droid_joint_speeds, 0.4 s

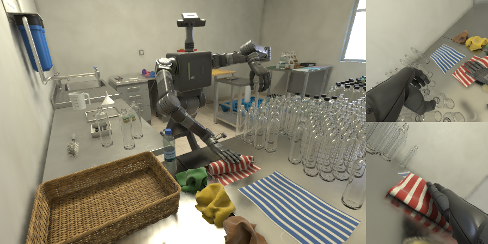R joints 61 26 -121 81 -19 -74 132, 544 -169 -7, 57 -9 -82, 80 -14 58, 30, tips 56 103 75, 27 144 96, 4 153 102, -17 144 98, -40 123 85. L joints 98 31 -83 103 67 -81 61, 502 54 363, 0 0 -100, -98 22 0, 45, tips 15 -17 124, 21 -77 125, 4 -77 125, -13 -77 121, -28 -79 110. Torso joints 362. Base. Camera 1122 -833 604, -77 51 -38, 57 82 -4

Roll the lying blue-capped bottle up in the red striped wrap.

[0.00, 0.00, 0.00, 0.00, 0.00, 0.00, 0.00, 0.68, -0.004, 0.003, -0.001, 0.000, 0.000, 0.000, 0.000, 0.000, 0.000, 0.000, 0.000, 0.000, 0.000, 0.000, 0.000, 0.00, 0.00, 0.00, 0.00, 0.00, 0.00, 0.00, 0.53, 0.000, 0.000, 0.000, 0.000, 0.000, 0.000, 0.000, 0.000, 0.000, 0.000, 0.000, 0.000, 0.000, 0.000, 0.000, 0.000, 0.000, 0.000, 0.000]
